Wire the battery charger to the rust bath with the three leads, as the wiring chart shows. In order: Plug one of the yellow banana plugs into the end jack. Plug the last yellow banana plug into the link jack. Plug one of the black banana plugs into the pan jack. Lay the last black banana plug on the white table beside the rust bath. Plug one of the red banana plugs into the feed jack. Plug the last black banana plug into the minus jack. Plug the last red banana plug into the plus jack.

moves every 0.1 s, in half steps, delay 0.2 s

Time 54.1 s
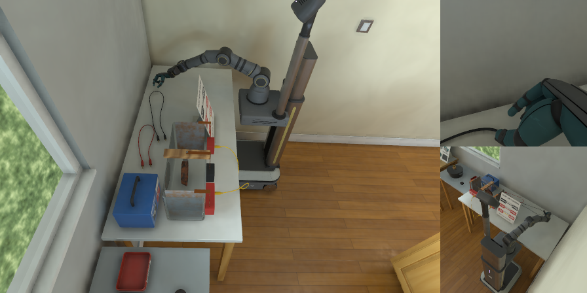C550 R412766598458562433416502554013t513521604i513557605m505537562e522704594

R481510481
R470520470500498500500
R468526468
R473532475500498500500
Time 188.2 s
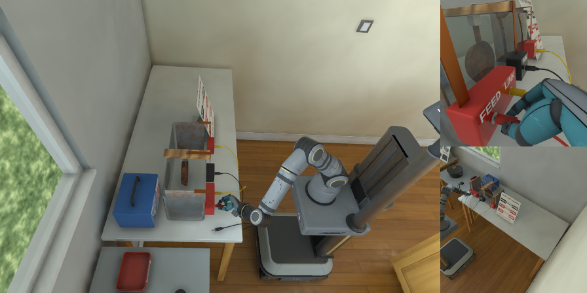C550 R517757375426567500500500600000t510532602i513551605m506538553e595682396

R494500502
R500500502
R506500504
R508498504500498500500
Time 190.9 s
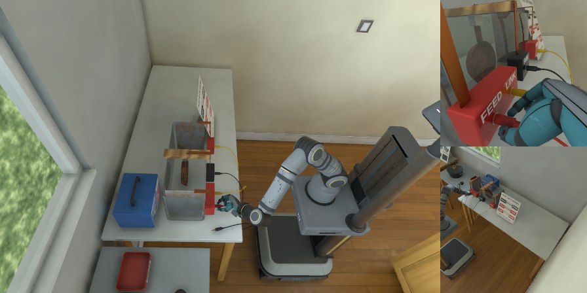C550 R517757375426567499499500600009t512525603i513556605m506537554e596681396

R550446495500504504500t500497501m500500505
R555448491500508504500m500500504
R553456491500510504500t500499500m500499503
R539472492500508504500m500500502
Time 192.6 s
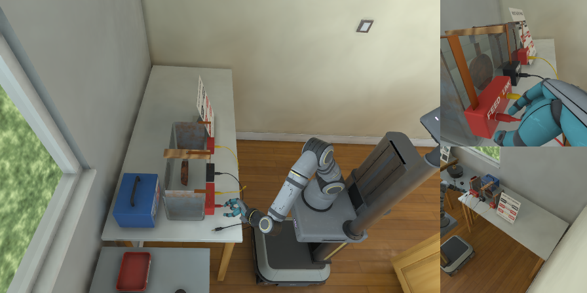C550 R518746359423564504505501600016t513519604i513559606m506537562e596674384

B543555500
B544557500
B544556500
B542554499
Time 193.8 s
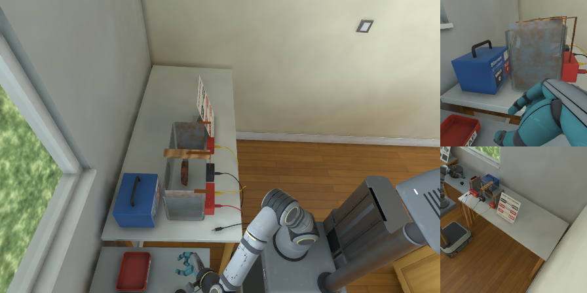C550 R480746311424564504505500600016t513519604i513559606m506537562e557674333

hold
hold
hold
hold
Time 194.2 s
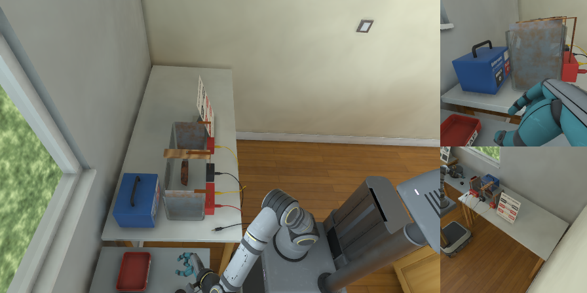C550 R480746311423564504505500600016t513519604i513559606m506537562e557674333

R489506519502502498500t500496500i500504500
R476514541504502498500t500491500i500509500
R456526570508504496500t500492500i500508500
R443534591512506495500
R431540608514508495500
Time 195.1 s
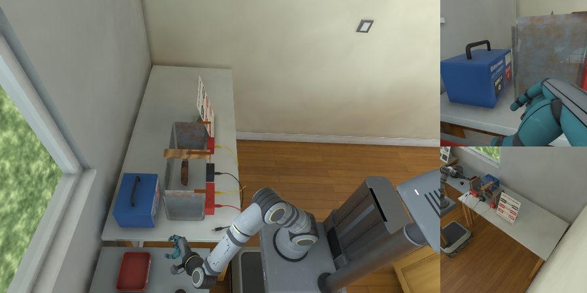C550 R464756336428567516511489599029t512511604i513568606m506537562e548680338

R434534592510504497500
R444526573506502496500
R455518553
R472510532
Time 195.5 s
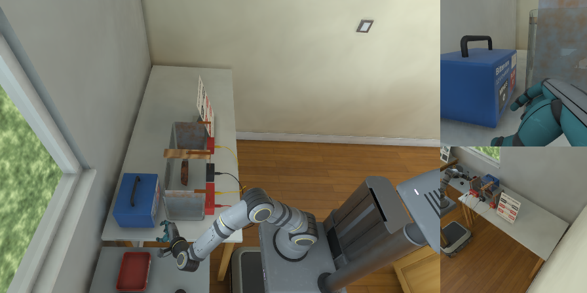C550 R454761350430568521513483598029t512511604i513568606m506537562e541687341

R485504515500500500500
R496500506
hold
hold
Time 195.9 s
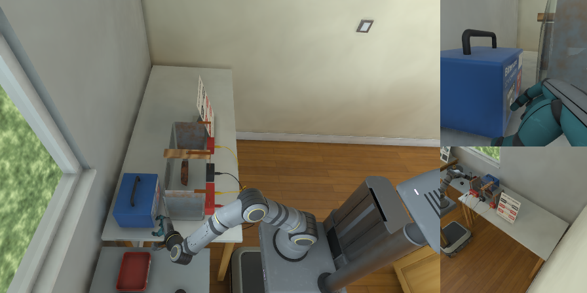C550 R451762354430568521513483598029t512511604i513568606m506537562e539690342

R490498497
R478498497
R468500494
R464500494
R460500494500500500500
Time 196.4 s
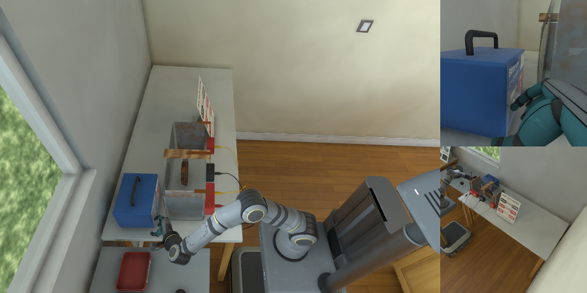C550 R448762353430568522514483597030t512511604i511569605m506537562e538691342

R452500495
R448500497i503496500
R448502497i503494500
R448502497i504494501
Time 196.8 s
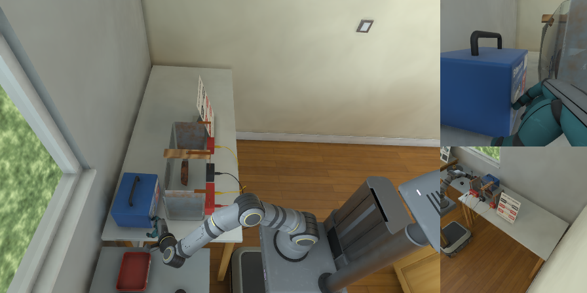C550 R444762352431569524516482597031t512511604i510572605m506537562e536696340

R448502499i504493501
R448502499
R452504499i505494501
R460504502i505495501
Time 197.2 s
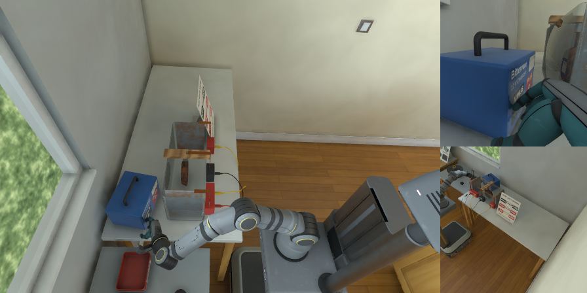C550 R439762351431569524516482597030t512510604i511569605m506537562e533701339

hold
Ri505497501
hold
Ri505500500
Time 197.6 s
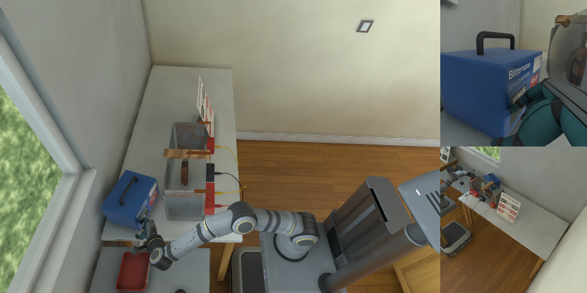C550 R435762350431569523515482597028t512510604i512565605m506537562e532704338

hold
R496500504498496496500i504502500
R508498504499492490500i503503501
R524496503499488482500
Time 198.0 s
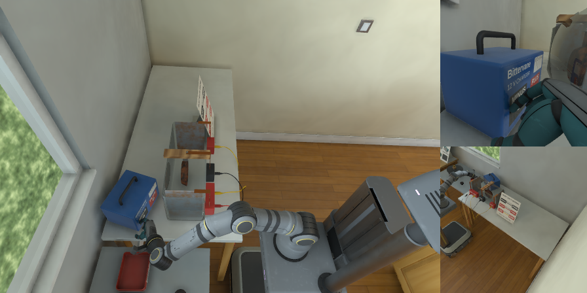C550 R435762350432569522514483597027t512510604i514564605m506537562e532704338

R544494505498484472500i502504501
R558492503498484464500i499503500
R562492504498482460500i497501500
R556492505503482456500
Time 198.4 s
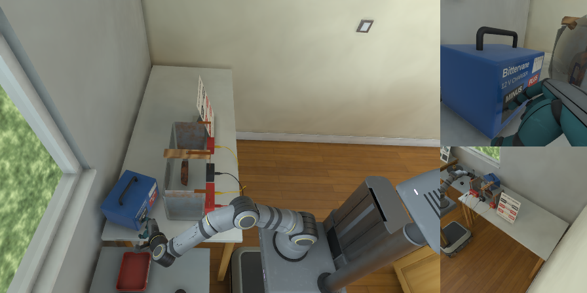C550 R440762350439578517505482598029t513511604i516568606m506537562e535696342

R544494507503482454500
R531496510505484454500
R519496511507486454500
R513496513509486454500
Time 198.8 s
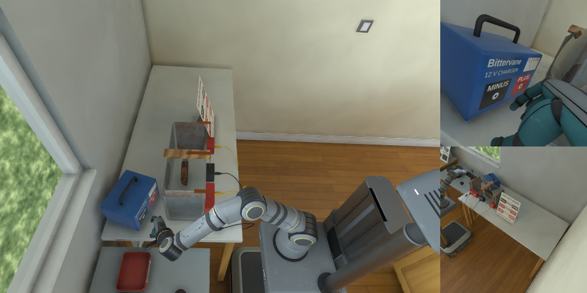C550 R449761351459590514491481598029t513511604i513568606m506537562e539691345

R511498513509486454500
R511498513509486454500
R511500513509486454500
R509498513509486454500
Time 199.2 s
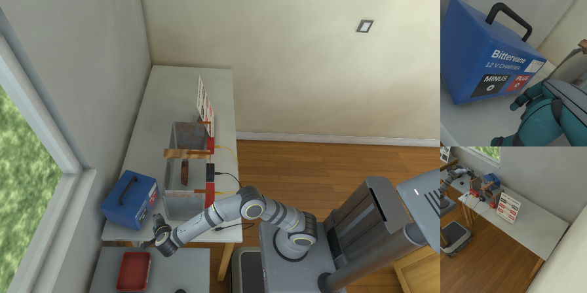C550 R452761354485597517476480595029t513511604i513568606m506537562e538692346

R509500513511486455500
R509500515511484455500
R511500517513484457500
R511500517515484457500
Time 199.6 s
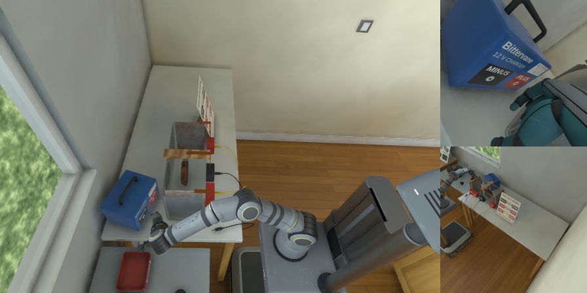C550 R455761356509597522463482591029t513511604i513568606m506537562e535697345

R509500519516484459500
R509502519518484459500
R509504521520484459500
R511504523520484461500
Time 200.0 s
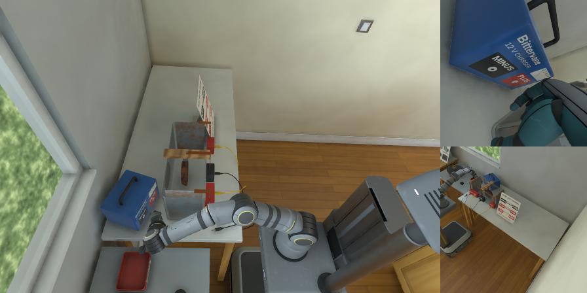C550 R457761359528590533451484586029t513511604i513568606m506537562e532702343

R511504525520484463500
R514504529518486469500
R516502533514490475500
R516502531509494485500
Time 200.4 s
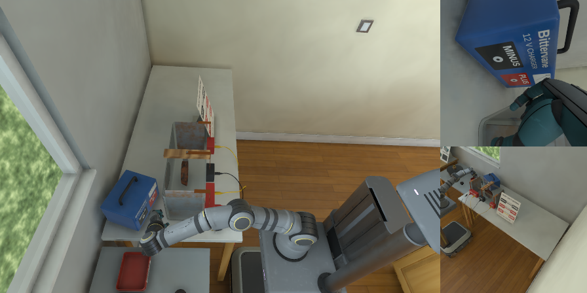C550 R459762363542579545441486579029t513511604i513568606m506537562e531707341

R511502521504498492500
R507500512
Rm499500502
hold
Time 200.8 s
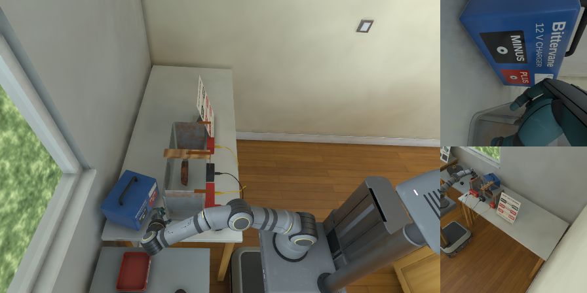C550 R460762366545575549438487578029t513511604i513568606m506537560e531707342

Rm499500503
Rm500501504
R515500509500500502500
R525500510m500501505
R537500510
R545498511498500504500
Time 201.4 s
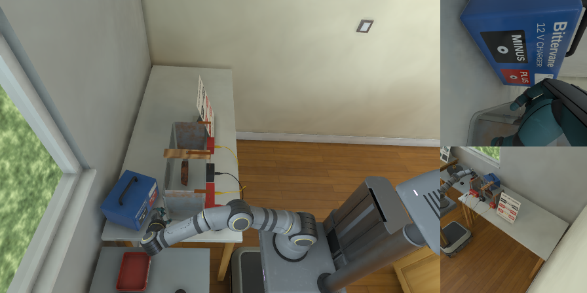C550 R460762366545574550438486577029t513511604i513568606m505537560e531706342

R549500511498500504500
R549500513
R547500513498500504500m500500505
R549500515498500504500
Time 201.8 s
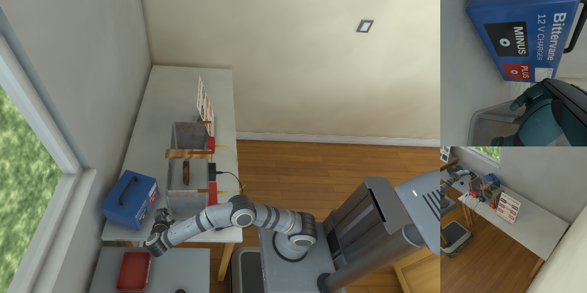C550 R466762365544574551436486576029t512511604i513568606m505537560e534699344

R549500515498500504500m500500506
R549500515498500504500
R549500513498500504500m500501507
R549500513498498504500
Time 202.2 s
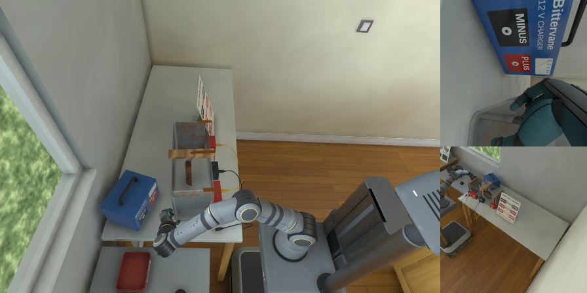C550 R472762365543574551435486575029t512511604i513568606m505536561e537693346

R549500513
R547502515
R537502514m499502506
R527502516498502502500
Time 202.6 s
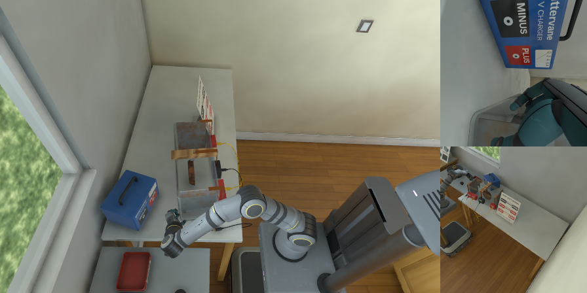C550 R476762365542574552433486573029t512511604i513568606m506536562e541689347

hold
hold
hold
hold
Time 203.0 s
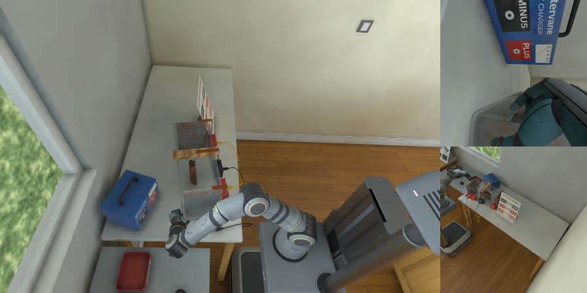C550 R479762364542574553433486573029t512511604i513568606m505536562e541688347

hold
hold
Rm501501505
hold
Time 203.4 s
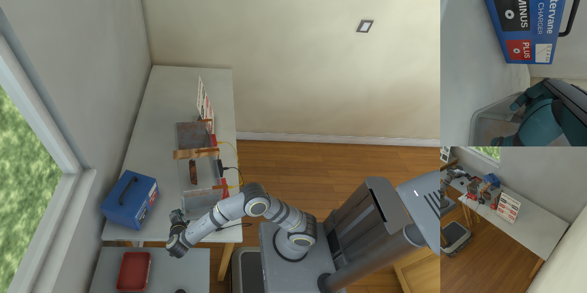C550 R479762364542574553433486573029t512511604i513568606m505536562e542687347

hold
hold
hold
hold
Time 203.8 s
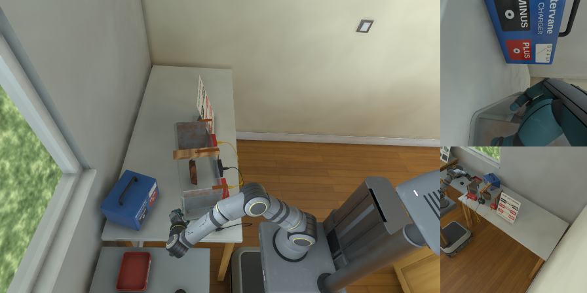C550 R479762365542574553433486573029t512511604i513568606m506536562e541688347

hold
hold
hold
R511502511t500501500m499501505
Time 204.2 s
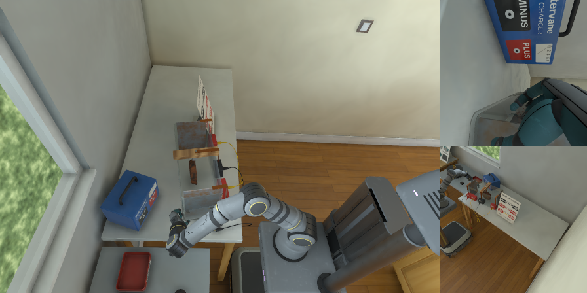C550 R479762365542574553433486573029t513511604i513568606m506536562e541688347

R500500496498502504500t500505500i499496499m499501502
R489500479496504506500m499501501
R484500465491504515500t500505500i500495500
R481500455485506525500t500504500i500496500m500500499
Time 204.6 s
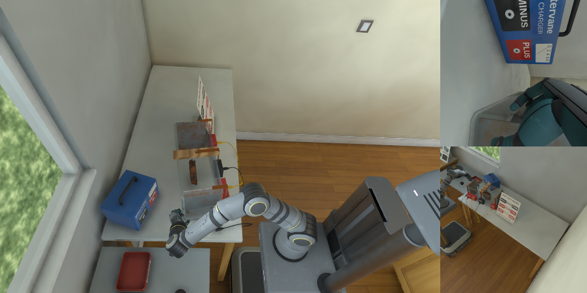C550 R479762364542574552433486573026t513513604i513566605m505537563e541688347

R490498461480506535500t500504500i500496500
R502498472476508539500t500506499i500494499
R511498481474508541500t500501500i500498500
R515498485474510541500t501505499i501494499
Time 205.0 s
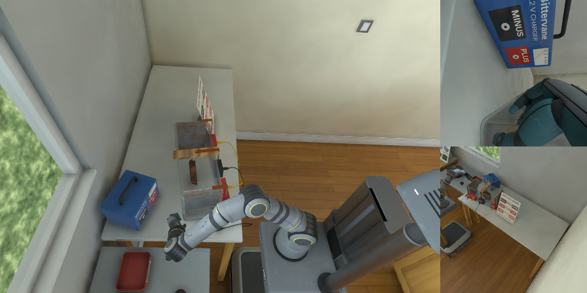C550 R476762358533583545438483577018t513518604i513561605m505537562e542686346

R515498487473510543500t501514497i502486497m500500497
R515500489473510543500t500499500i500501500m500500501
R515500491473508543500m500500501e545464513
R517500491474508541500t499492502
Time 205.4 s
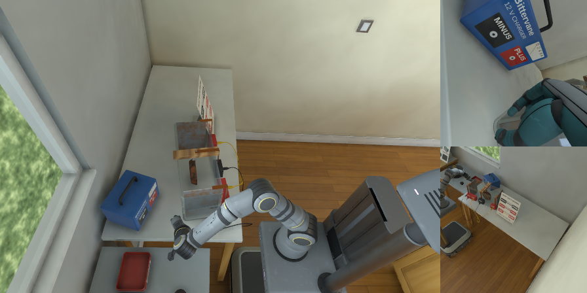C550 R478762354514594530446481582004t513527603i514551603m505537561e549679348

R516500493474508541500
R516500493474510541500
R516502495474510541500
R516502495474510541500
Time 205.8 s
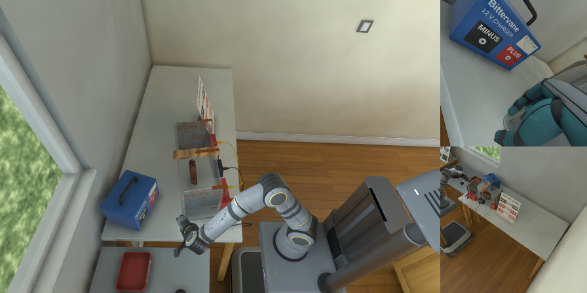C550 R480763352492598516454482587016t512519605i513559605m505537562e557674349

R518502497476508541500
R518502497476510541500
R518502497476508541500
R516504497474510541500
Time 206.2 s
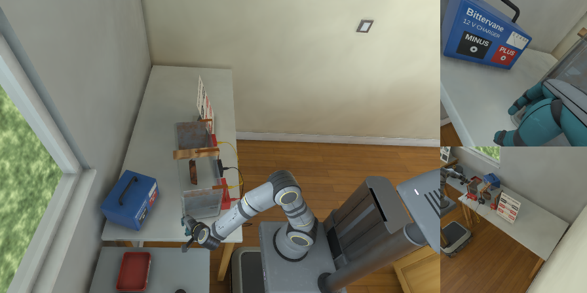C550 R482763351469595502463486592016t512519605i513559605m505537562e563670348

R516504497473508543500
R516504499473510543500
R516504499476508541500
R514504499476508537500
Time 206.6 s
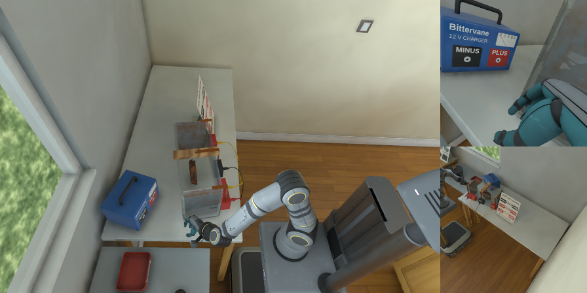C550 R484763350448585491470491595016t512519605i513559605m505537562e567668347

R510504497480506529500
R508504496485506523500
hold
hold
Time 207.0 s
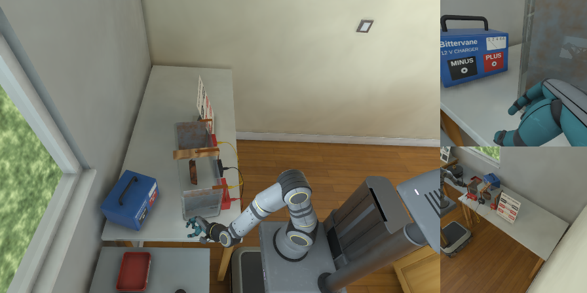C550 R486763349432571484475498597016t512519605i513559605m505537562e568668347

hold
hold
B499500500
B492499500
B479497500
